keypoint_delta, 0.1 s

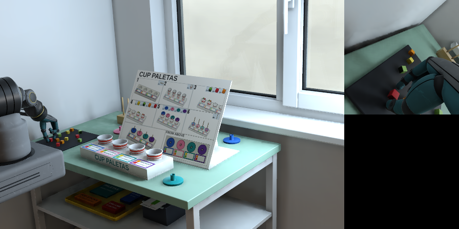R -508 620 1821, 0 100 0, 53 0 85, 12, tips 12 22 105, 13 57 105, 5 37 62. Base. Camera 640, -2 29 96, 100 6 0

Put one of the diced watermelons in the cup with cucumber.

R500500500503500506496500494t500506500i500496500m500500500 B500500500
